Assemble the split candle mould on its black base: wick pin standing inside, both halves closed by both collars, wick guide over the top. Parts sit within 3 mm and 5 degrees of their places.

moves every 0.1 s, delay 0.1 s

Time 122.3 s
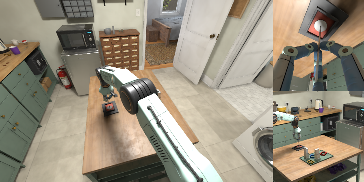C541 R446644404489598518406496465008t500489646i511505647m490505647e499561323 E485541

Rt500492500i506504500
Rt500497500m498502500
hold
hold
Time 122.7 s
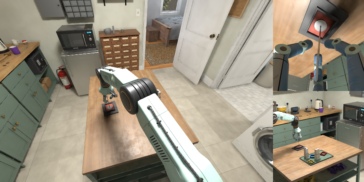C541 R446644404489598518406496465029t500478647i520511647m480511647e499561323 E485541

hold
R500492500t500488500i510506500m490506500
R500483500t500484500i513508500m487508500
R500471500
R501462500
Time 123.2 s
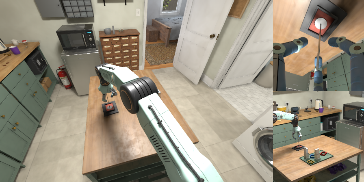C541 R446639404489598518406496465051t500465647i529517647m471516647e499560322 E485541

R503454500
R507451501
R517458503499500498500
R529470506499500496500
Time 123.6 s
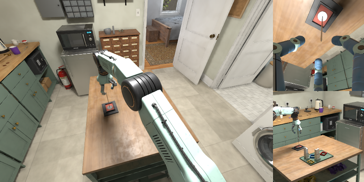C541 R448619405489598518406496465060t500462647i533519647m467519647e501554320 E485541

R540485508500500495500
R548498508500501495500
R551505509500501494500
R551508509500500494500
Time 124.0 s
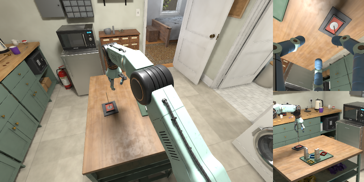C541 R466614408496598518406502466060t500462647i533519647m467519647e508547320 E485541

R551510509500500494500
R550510509500501494500
R550510509500501493500
R551510509500500493500
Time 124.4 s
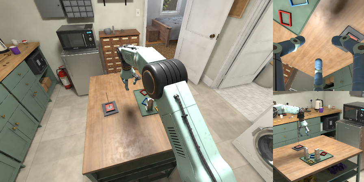C541 R489619411505598517406510467060t500462647i533519647m467519647e517543321 E485541

R550509508500500494500
R550509509500501494500
R550509509500501494500
R550510509500500494500
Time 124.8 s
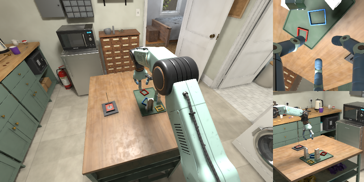C541 R511623415514598517407519467060t500462647i533519647m467519647e525541323 E485541

R550510509500500494500
R549510509500501494500
R545509508500501494500
R537508506500500495500
